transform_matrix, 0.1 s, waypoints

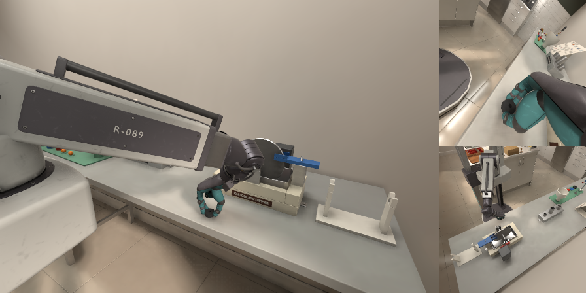R 436 -177 20, 1 0 -100, 13 99 0, 23, tips 15 25 122, 24 63 123, 6 62 122, -8 30 74, -17 31 65. Base. Camera -77 -400 416, 89 34 -31, 36 -93 3
matrix: -0.991 0.134 0.006 0.436 0.134 0.991 -0.005 -0.177 -0.007 -0.004 -1.000 0.020; gripper: 0.023; thumb: 0.015 0.025 0.122; index: 0.024 0.063 0.123; middle: 0.006 0.062 0.122; ring: -0.008 0.030 0.074; little: -0.017 0.031 0.065
base: 0.000 0.000 0.000

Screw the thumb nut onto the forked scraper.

matrix: -0.957 0.292 0.000 0.450 0.292 0.957 -0.003 -0.202 -0.001 -0.003 -1.000 0.071; gripper: 0.009; thumb: 0.017 0.044 0.116; index: 0.023 0.053 0.120; middle: 0.006 0.053 0.119; ring: -0.008 0.029 0.068; little: -0.016 0.031 0.060
base: 0.000 -0.001 0.000
